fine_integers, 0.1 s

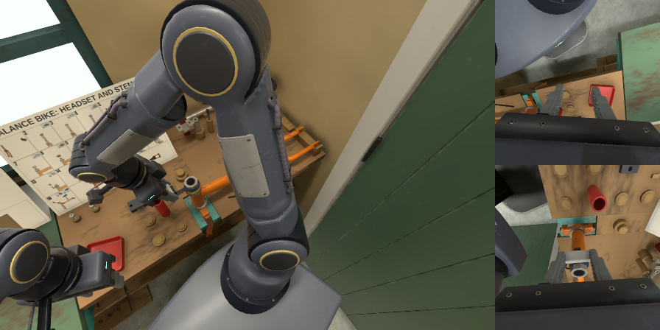R 348 -150 965, -10 -33 -94, 96 -28 0, 39. L 260 68 1021, 0 0 -100, 59 81 0, 45. Base. Camera 15 -55 1512, 34 -43 -83, -78 -62 0
34846,-15024,96530,23210,17469,-4089,3884,25991,6843,102052,9794,29845,-53,4533,0,0,0

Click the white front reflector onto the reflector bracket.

34918,-15053,96381,23513,17130,-4145,2849,26002,6867,102047,9792,29847,-49,4533,-5,12,0
